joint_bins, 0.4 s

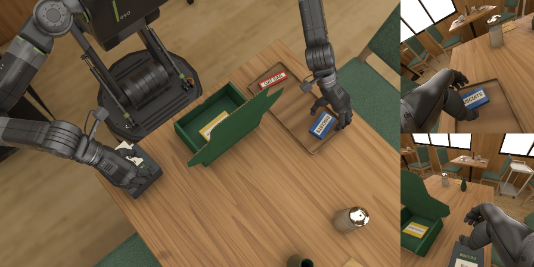R joints 62 70 -35 112 86 -66 46, 504 -267 964, 0 53 -85, 100 1 0, 33, tips 15 23 124, 21 70 125, 4 71 125, -12 71 122, -27 73 109. L joints 103 41 -114 72 69 -36 66, 702 270 803, 12 -20 -97, -97 -22 -7, 70, tips 15 -4 124, 21 -89 125, 4 -89 125, -13 -89 121, -27 -88 110. Torso joints 191. Base. Camera 808 -312 1891, -28 21 -94, 63 78 -1

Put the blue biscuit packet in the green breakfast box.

128 128 128 128 128 128 128 88 128 128 128 128 128 128 128 128 128 128 128 128 128 128 128 118 125 129 123 120 135 134 170 128 125 128 128 130 128 128 130 128 128 131 128 127 131 129 128 128 128 128
